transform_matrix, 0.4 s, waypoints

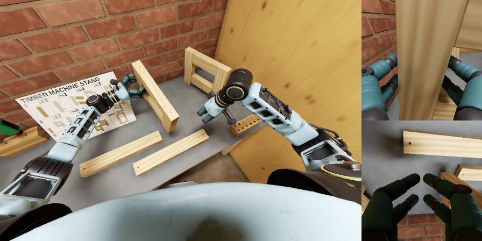R 403 -157 984, 17 22 -96, -46 88 12, 4, tips 19 -10 132, 19 10 131, -19 10 131, -19 -13 132. L 625 118 1009, 49 -87 2, -85 -49 -18, 56, tips 17 37 130, 19 -35 131, -19 -39 131, -19 34 130. Base. Camera 123 -9 1449, 51 -7 -86, -13 -99 0
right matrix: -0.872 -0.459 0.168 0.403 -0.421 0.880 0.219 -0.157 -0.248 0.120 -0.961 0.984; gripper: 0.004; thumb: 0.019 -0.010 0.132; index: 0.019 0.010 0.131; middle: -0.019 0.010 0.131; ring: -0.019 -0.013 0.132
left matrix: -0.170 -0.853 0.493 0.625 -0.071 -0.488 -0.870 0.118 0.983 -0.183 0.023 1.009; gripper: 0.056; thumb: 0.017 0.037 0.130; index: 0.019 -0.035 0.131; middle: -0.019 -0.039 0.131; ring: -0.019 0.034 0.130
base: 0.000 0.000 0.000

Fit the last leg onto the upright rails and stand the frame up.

right matrix: -0.872 -0.459 0.169 0.403 -0.421 0.880 0.219 -0.157 -0.249 0.120 -0.961 0.984; gripper: 0.003; index: 0.019 0.009 0.131; ring: -0.019 -0.010 0.132
left matrix: 0.003 -0.795 0.606 0.616 -0.009 -0.606 -0.795 0.143 1.000 -0.003 -0.009 0.964; gripper: 0.041; thumb: 0.019 0.009 0.123; index: 0.019 0.000 0.121; middle: -0.019 0.003 0.118; ring: -0.019 -0.004 0.117
